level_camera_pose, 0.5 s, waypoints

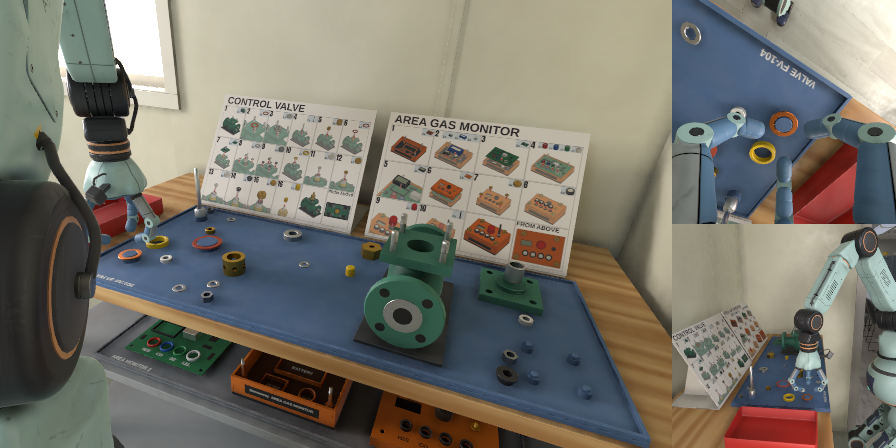R -359 326 607, 0 100 -1, -95 0 31, 47, tips 0 -31 132, 27 16 133, -27 16 133. Base. Camera 1238, 3 41 91, 100 -6 0
R410581402500600499405500531047t500500500i500500500m500500500 B500500500

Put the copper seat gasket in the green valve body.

R410590402500600500405500530047t500500501
